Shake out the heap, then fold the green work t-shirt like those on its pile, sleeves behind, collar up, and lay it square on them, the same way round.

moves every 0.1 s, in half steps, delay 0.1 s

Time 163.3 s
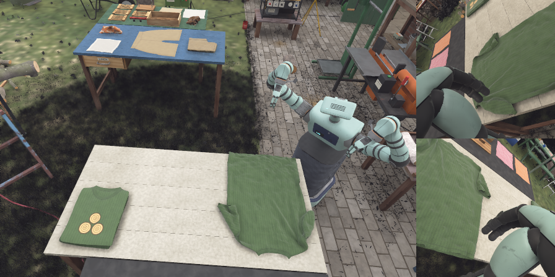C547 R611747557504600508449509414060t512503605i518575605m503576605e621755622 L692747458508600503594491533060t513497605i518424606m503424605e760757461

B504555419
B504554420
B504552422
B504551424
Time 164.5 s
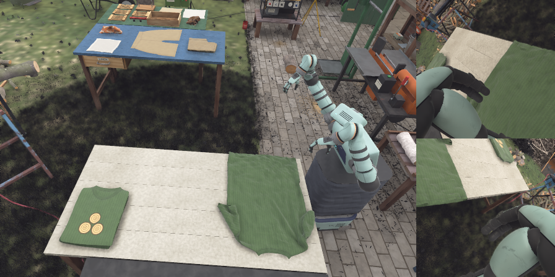C547 R642747589508600504408509461060t512503605i518575605m503576605e690755635 L649747461508600498595491470060t513497605i518424606m503424605e703757422

B501521468
B501517475
B500513482
B500508488
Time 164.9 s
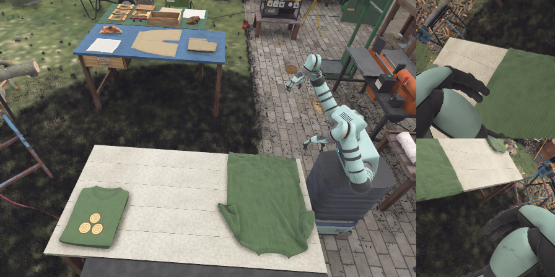C547 R648747591508600503405509470060t512503605i518575605m503576605e701755632 L642747464508600497592491462060t513497605i518424606m503424605e692757420

B500504494
B501505499
B504514500
B508527500
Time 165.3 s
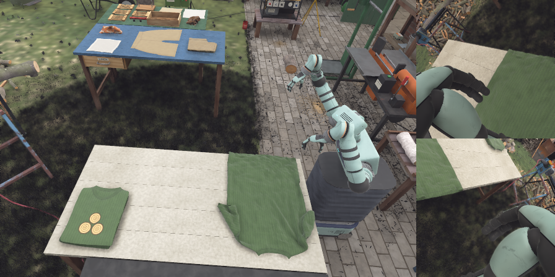C547 R649747592508600502405509471060t512503605i518575605m503576605e703755631 L642747464508600497591491460060t513497605i518424606m503424605e690757419

B512539500
B514548500
B516554499
B517558499
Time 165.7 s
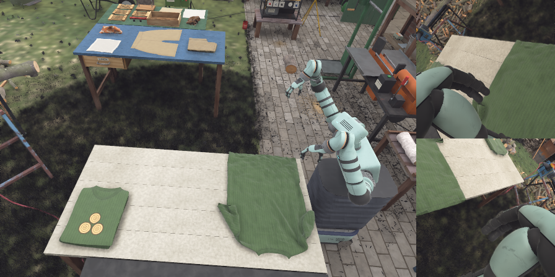C547 R642747572509600503405509471060t512503605i518575605m503576605e698755615 L635748445508600497591491460060t513497605i518424606m503424605e684757403

B518560499
B517558499
B516555500
B514548500
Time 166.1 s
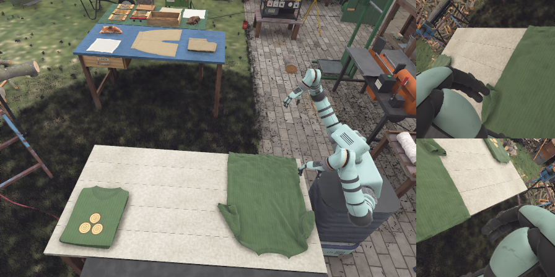C547 R633747548508600503404509472060t512503605i518575605m503576605e690755590 L626748420508600497591491460060t513497605i518424606m503424605e675757378

B512540500
B509530500
B505518500
hold
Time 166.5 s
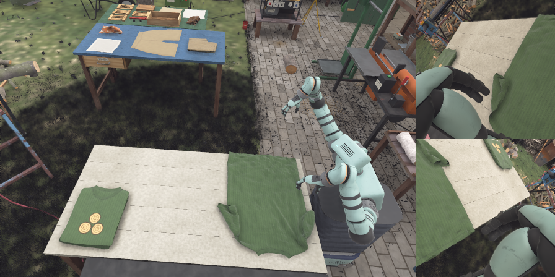C547 R628747532508600503405509472060t512503605i518575605m503576605e684755572 L621748404508600498591491460060t513497605i518424606m503424605e669757360

hold
hold
hold
hold
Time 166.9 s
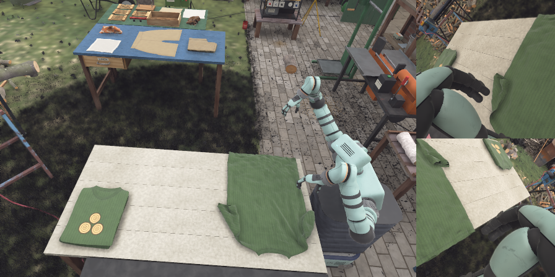C547 R629747532508600502404509472060t512503605i518575605m503576605e683755571 L621747405508600497591491460060t513497605i518424606m503424605e669757359

hold
hold
hold
hold
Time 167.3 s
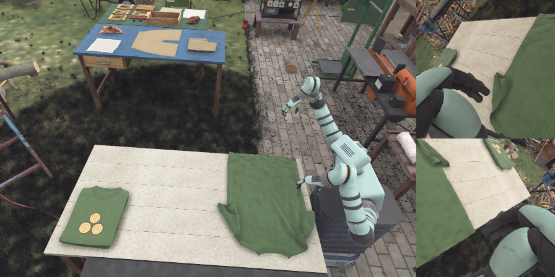C547 R628747531508600503405509472060t512503605i518575605m503576605e683755571 L620747403508600497591491460060t513497605i518424606m503424605e669757358

hold
B502500500
B510500500
B520500500
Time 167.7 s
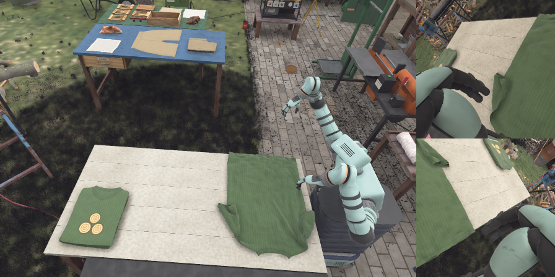C547 R628747531508600503404509472060t512503605i518575605m503576605e683755571 L620747404508600497591491460060t513497605i518424606m503424605e668757359

B525500500
B519500500
hold
hold
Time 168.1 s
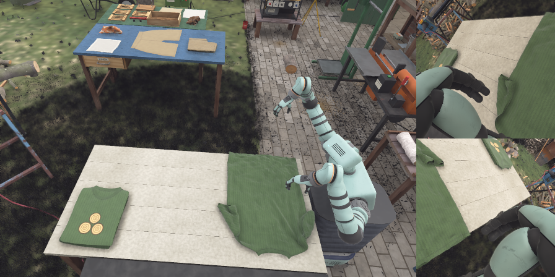C547 R616749532510600503405510472060t512503605i518575605m503576605e674755571 L608749404509600497591490460060t513497605i518424606m503424605e659757359

hold
hold
hold
hold
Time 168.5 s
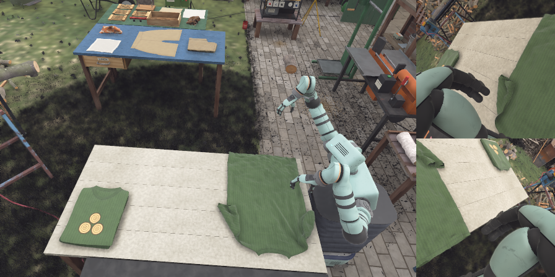C547 R620746532508600503404508472060t512503605i518575605m503576605e674755571 L613747404508600497591492460060t513497605i518424606m503424605e660757359

hold
hold
hold
hold
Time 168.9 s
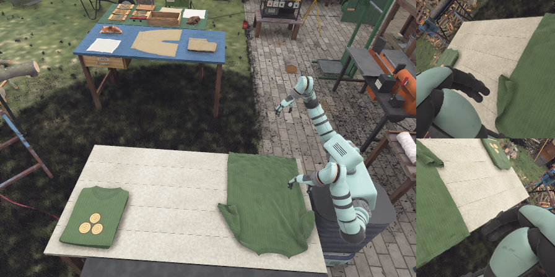C547 R619747532508600503404509472060t512503605i518575605m503576605e674755571 L611747404508600497591491460060t513497605i518424606m503424605e660757359

R492508499 L490508503500498500500t500501500
R482518497500502500500t501501500i500499500 L479518505t500496500i500503500m500502500
R475524497499504502500m500499500 L473524509501496503500t500500499i500501500m500501500
R474530495499504502500t501500500 L469528510500496504500t500496500i500503500m500502500
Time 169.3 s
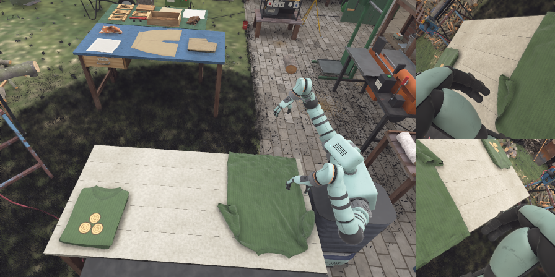C547 R616750532508600503404509473059t512503605i518575605m503576605e673756571 L608750405508600497592492461058t513496605i518425606m503425605e658758359

R471536493499506502500t500505500i500496500m500498500 L464532510500496504500t501488500i500508500m500505500
R464540493499506502500t500502500i500499500m500498500 L459538512500494504500t500499500i500499500m501500500
R458544493501506503500t500504500i500497500 L454544515500492504500t500502500i500499500m501500500
R455550494501506503500t499500500i500500501m500498500 L449548515502492505500t499505500m500499500
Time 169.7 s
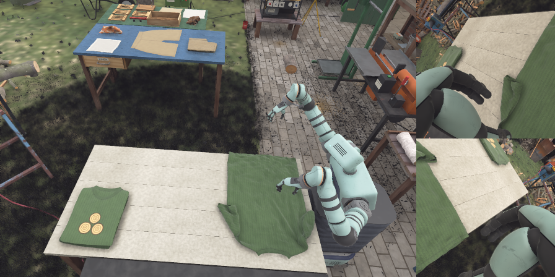C547 R608759530507600502403508477055t513506605i518573605m503574605e670761572 L599759408505600498594494465049t513490605i518429606m504427605e654763359

R454554491499506502500i500499500 L445550516502492505500
R450554492499508502500t500501500m500498500 L442554517500492506500t500500499i500501500m500501500
R448558491499508504500t500504500i500497500m500499500 L440556518500492506500t500496500i500502500m500502500
R446560490499508504500t500501500i500499500m500498500 L439558520502492507500t500499500i500501500
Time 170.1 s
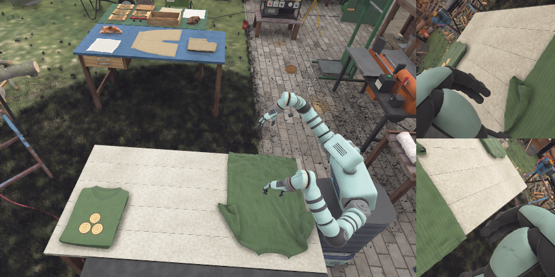C547 R597771528506600502402506482052t512507605i518572605m503572605e664766572 L586771411502600499596498471054t513494605i518427606m504427605e648770361

R446562490499508502500t500505500i500497500m500498500 L437558519502492507500t500495500i500502500m500502500
R444562490501508503500t500501500i500499500 L435560518502490507500t501490499i500506499m500504499
R444562490500508504500t500504500i500498500 L435560520502490507500t500499500i500500499m500501500
R444562490499508504500t500499500i500499500m500498500 L435560518502492507500t500495500i500504500m500503500
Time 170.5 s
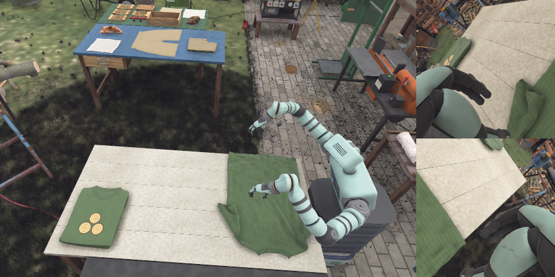C547 R584786526505600501401505488047t513510605i518569605m503570605e658773570 L571785416498600500597502478043t513487604i518431605m504430605e641778365

R445562492499508504500 L437558519502492507500t500505500i500499500m500500501
R445560492500508504500t500499500i500499500m500498500 L437558519502490507500t500503500i500501500m500501500
R448558491500508504500 L440556518502490507500t500503500
R450556490499508504500t500502500i500499500m500498500 L442554517502492507500m500501500
